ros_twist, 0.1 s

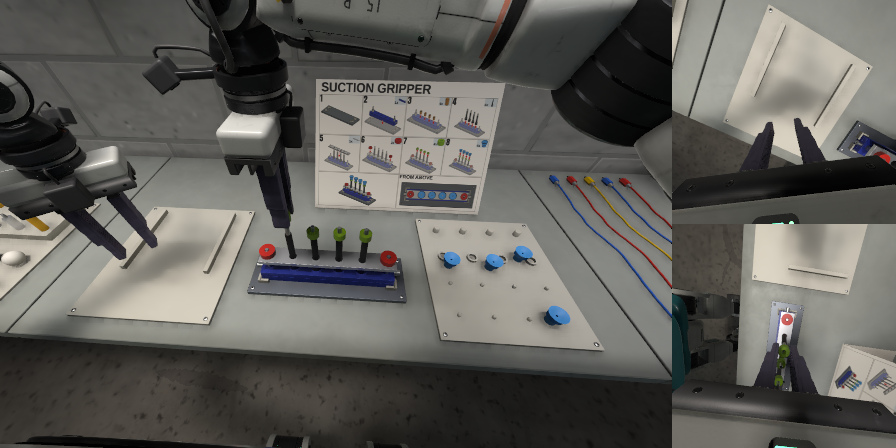R 415 103 174, 0 0 -100, 100 -1 0, 20. L 396 377 99, 0 0 -100, 57 -82 0, 38. Base. Head 3 47. Camera 149 5 445, 68 4 -74, 6 -100 0

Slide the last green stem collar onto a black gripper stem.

right_twist: {linear: {x: -0.002, y: 0.001, z: -0.050}, angular: {x: 0.00, y: 0.00, z: 0.00}}
right_gripper: {position: 0.000}
left_twist: {linear: {x: 0.000, y: 0.000, z: 0.000}, angular: {x: 0.00, y: 0.00, z: 0.00}}
left_gripper: {position: 0.038}
cmd_vel: {linear: {x: 0.000, y: 0.000}, angular: {z: 0.00}}
head: {pan: 0.00, tilt: 0.00}
